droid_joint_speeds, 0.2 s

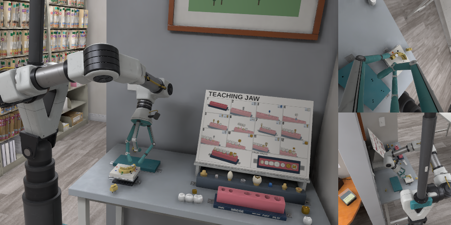R joints 117 3 -115 93 -78 100 49, 461 -25 79, 7 -56 -83, -85 -47 24, 41, tips 0 -23 199, -35 -20 145, -15 9 199. Torso joints 268. Camera 881 -980 579, -28 92 -28, 95 31 6

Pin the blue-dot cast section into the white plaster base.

[-0.04, 0.00, 0.29, -0.05, 0.13, -0.06, -0.56, 0.77, 0.000, 0.000, 0.000, 0.000, 0.000, 0.000, 0.000, 0.000, 0.000, 0.000]
